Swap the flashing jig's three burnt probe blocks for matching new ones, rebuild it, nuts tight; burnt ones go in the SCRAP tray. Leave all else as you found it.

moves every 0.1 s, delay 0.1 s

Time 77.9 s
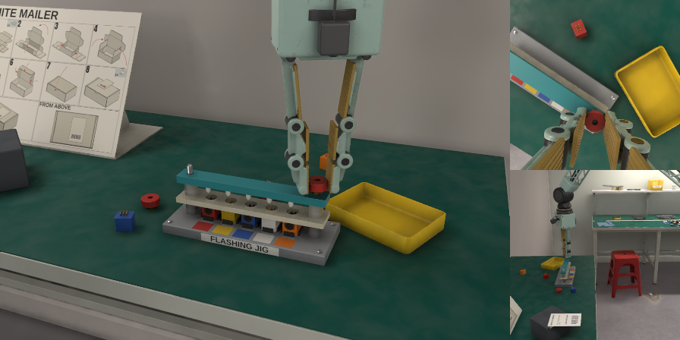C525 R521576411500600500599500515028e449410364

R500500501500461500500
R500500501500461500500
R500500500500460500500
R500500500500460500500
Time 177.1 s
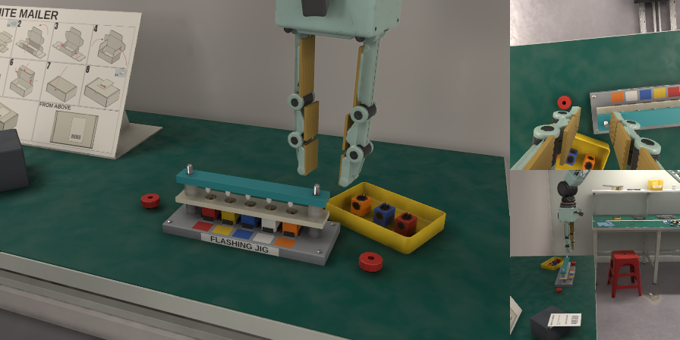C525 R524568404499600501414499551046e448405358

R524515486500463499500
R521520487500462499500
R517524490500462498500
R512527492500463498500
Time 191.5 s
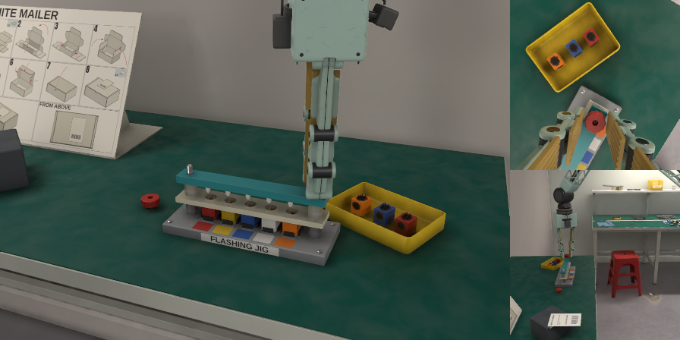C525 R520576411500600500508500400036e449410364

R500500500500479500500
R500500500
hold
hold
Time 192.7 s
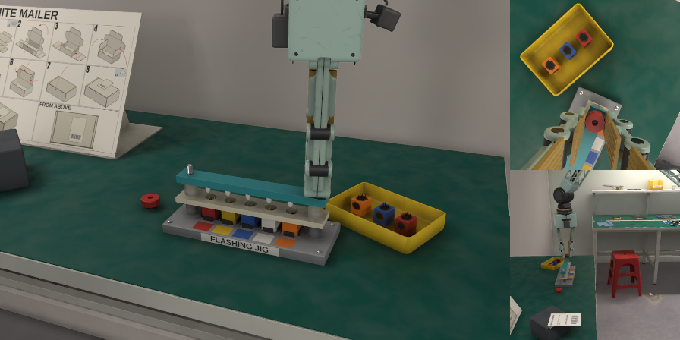C525 R520576411500600500483500402028e449410364

R500500500500539500500
R500500500500539500500
R500500500500540500500
R500500500500540500500
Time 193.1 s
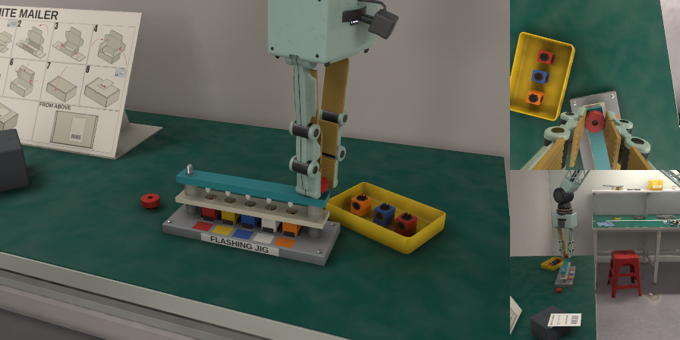C525 R520576411500600500430500429028e449410364

R500500500500539500500
R500500500500539500500
R500500500500540500500
R500500500500540500500
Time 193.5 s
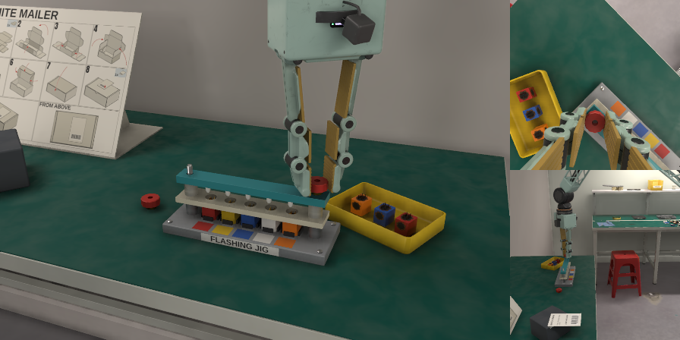C525 R520576411500600500402500482028e449410364

R500500500500540500500
R500500500500539500500
R500500500500539500500
R500500500500540500500
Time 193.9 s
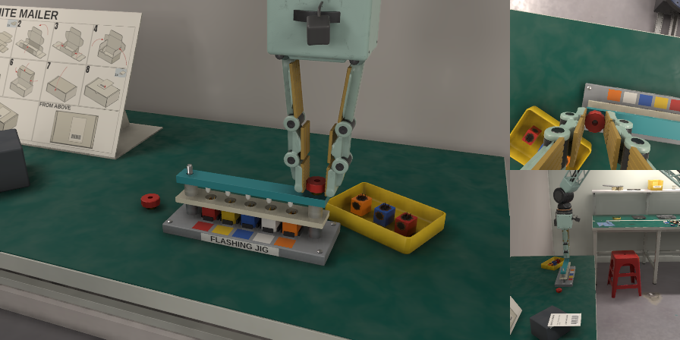C525 R520576411500600500409500541028e449410364

R500500500500540500500
R500500500500539500500
R500500500500539500500
R500500500500540500500
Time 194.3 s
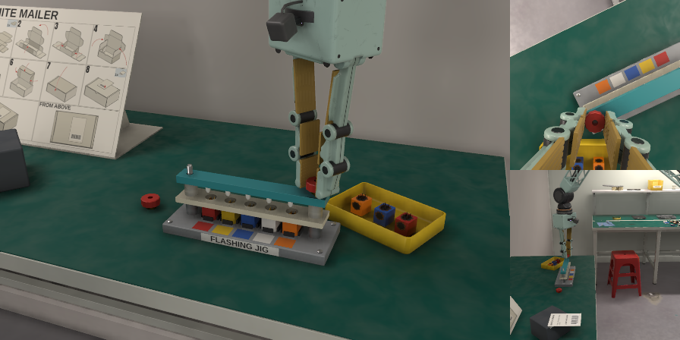C525 R520576411500600500449500586028e449410364

R500500500500540500500
R500500500500539500500
R500500500500539500500
R500500500500540500500
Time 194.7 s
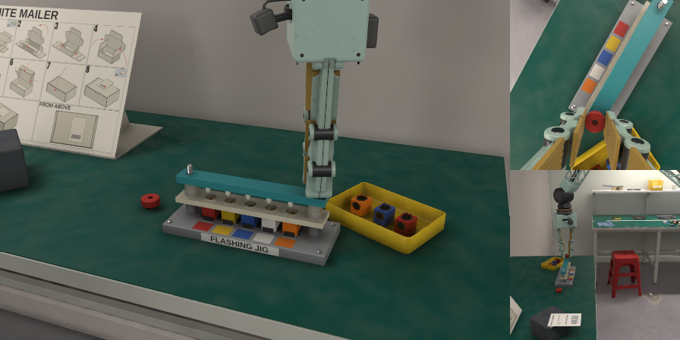C525 R520576411500600500507500600028e449410364

R500500500500540500500
R500500500500540500500
R500500500500539500500
R500500500500539500500
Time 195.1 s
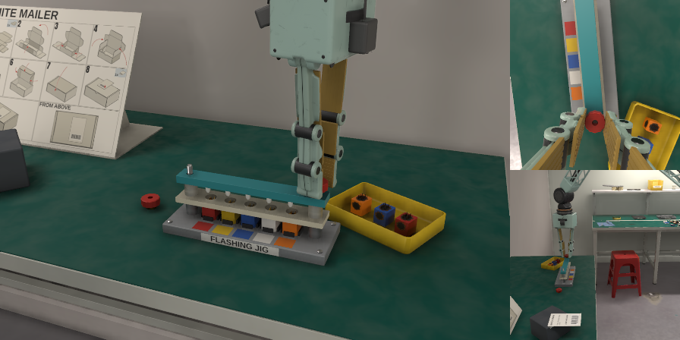C525 R520576411500600500563500578028e449410364

R500500500500540500500
R500500500500540500500
R500500500500539501500
R500500500500539501500
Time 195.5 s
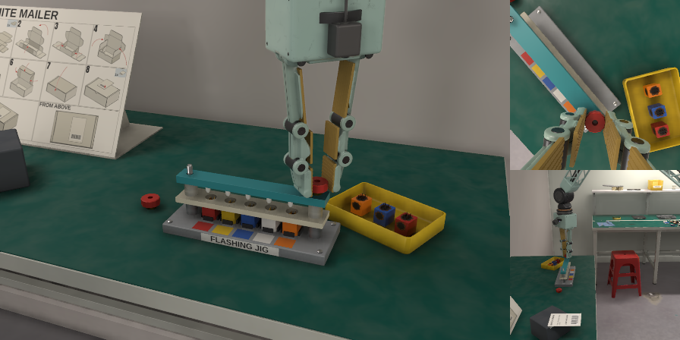C525 R520576411501600500596499528028e449410364

R500500500500540500500
R500500500500540500500
R500500500500540500500
R500500500500539500500
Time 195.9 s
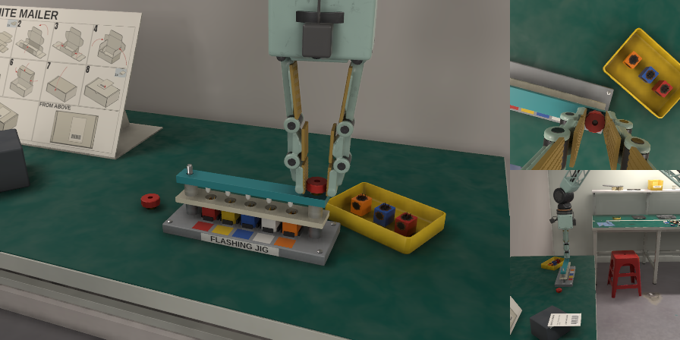C525 R520576411500600500595500468028e449410364

R500500500500536500500
R500500500500521500500
hold
hold
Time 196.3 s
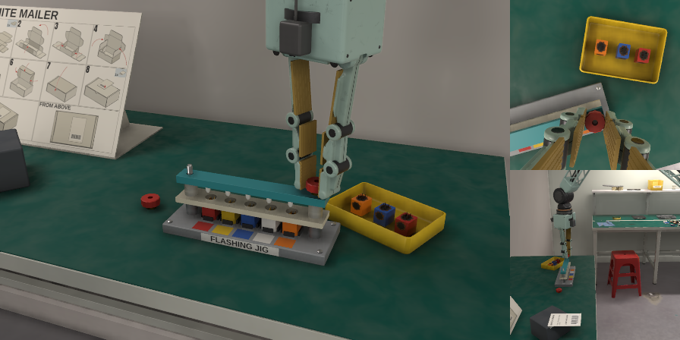C525 R520576411500600500569500428028e449410364

R500500500500500500510
R500500500500499500508
R500500500500495500500
R500500500500481500500
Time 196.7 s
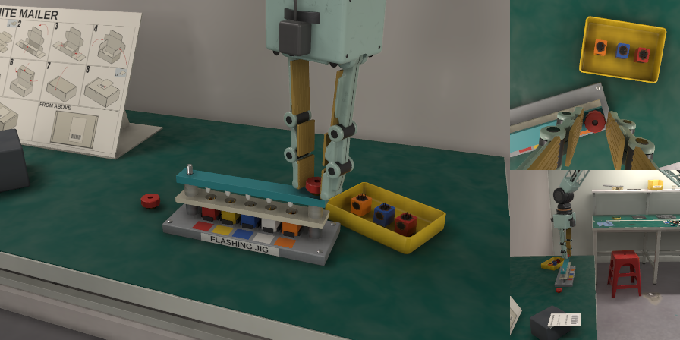C525 R520576411500600500570500429038e449410364

R500500500500467500500
R500500500500461500500
R500500500500460500500
R500500500500460500500
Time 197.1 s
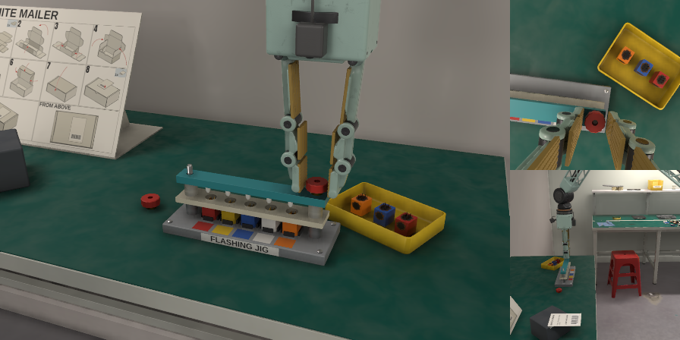C525 R520576411500600500595500470036e449410364

R500500500500460500500
R500500500500461500500
R500500500500461500500
R500500500500460500500
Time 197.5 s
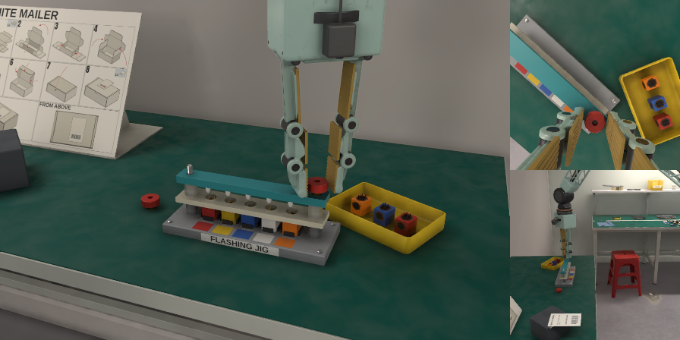C525 R520576411500600500595500530036e449410364

R500500500500461500500
R500500500500461500500
R500500500500460500500
R500500500500460500500
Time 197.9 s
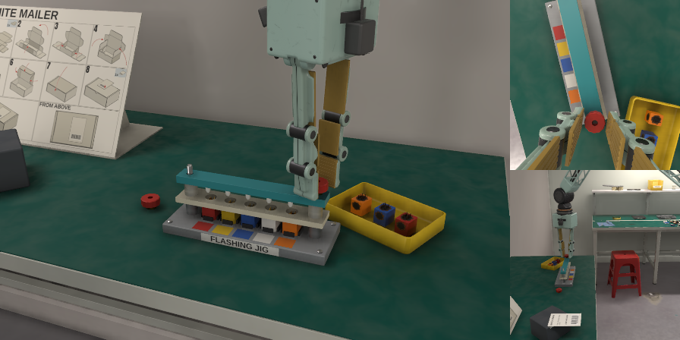C525 R520576411500600500561500579036e449410364

R500500500500461500500
R500500500499461500500
R500500500499461500500
R500500500500460500500
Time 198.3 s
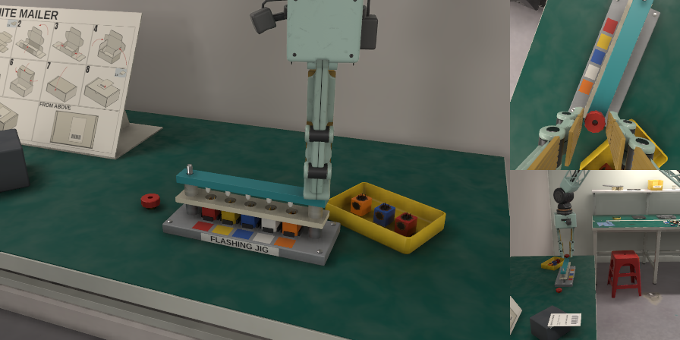C525 R520576411500600500505500600036e449410364

R500500500500460500500
R500500500500461500500
R500500500500461500500
R500500499500461500500
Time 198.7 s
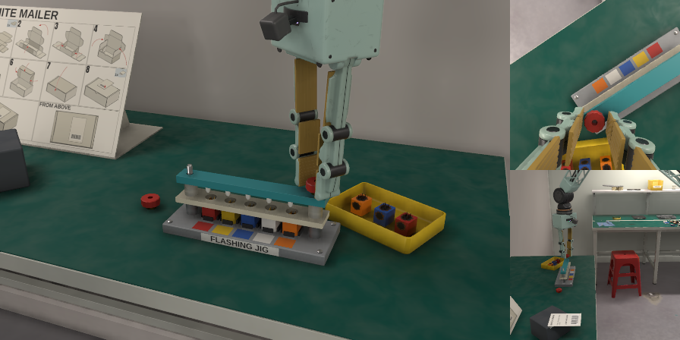C525 R520576411500600500447500585036e449410364

R500500500500460500500
R500500500500460500500
R500500500500461500500
R500500500500461500500
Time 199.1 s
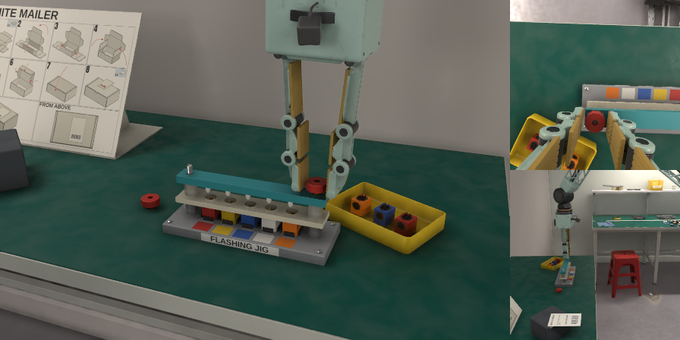C525 R520576411500600500408500539036e449410364

R500500500500460500500
R500500500500461500500
R500500500500461500500
R500500500500460500500
